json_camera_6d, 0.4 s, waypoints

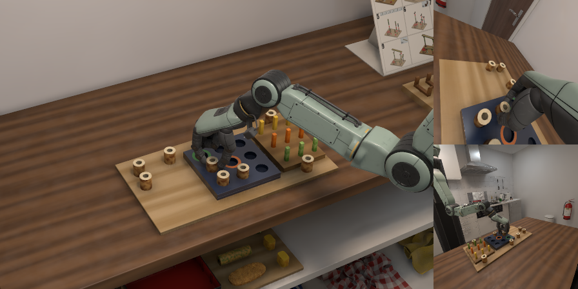R -10 38 1732, -3 78 63, -93 -25 26, 12, tips 20 35 149, 20 79 150, 8 53 80, -13 50 72. Camera 1174, 3 -78 -63
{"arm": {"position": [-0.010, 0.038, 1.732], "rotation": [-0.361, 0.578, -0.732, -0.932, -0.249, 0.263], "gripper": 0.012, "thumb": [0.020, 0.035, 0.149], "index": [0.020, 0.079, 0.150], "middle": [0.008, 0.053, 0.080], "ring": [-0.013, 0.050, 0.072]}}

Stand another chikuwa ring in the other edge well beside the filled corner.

{"arm": {"position": [-0.010, 0.038, 1.732], "rotation": [-0.361, 0.578, -0.732, -0.932, -0.249, 0.263], "gripper": 0.014, "thumb": [0.019, 0.033, 0.149], "index": [0.020, 0.081, 0.150], "middle": [0.008, 0.053, 0.081], "ring": [-0.013, 0.049, 0.072]}}
